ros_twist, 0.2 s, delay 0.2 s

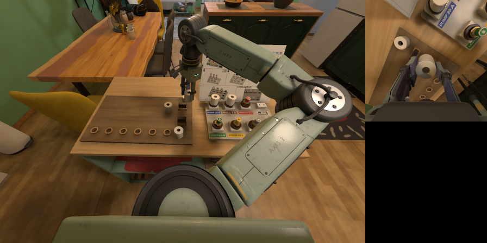R 672 -21 156, 0 1 -100, -86 -51 0, 41. Base. Head 1 53. Camera 230 1 537, 60 1 -80, 1 -100 0

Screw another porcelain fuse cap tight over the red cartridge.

twist: {linear: {x: 0.044, y: -0.287, z: 0.001}, angular: {x: 0.00, y: 0.00, z: 0.86}}
gripper: {position: 0.035}
cmd_vel: {linear: {x: 0.000, y: 0.000}, angular: {z: 0.00}}
head: {pan: 0.00, tilt: 0.00}
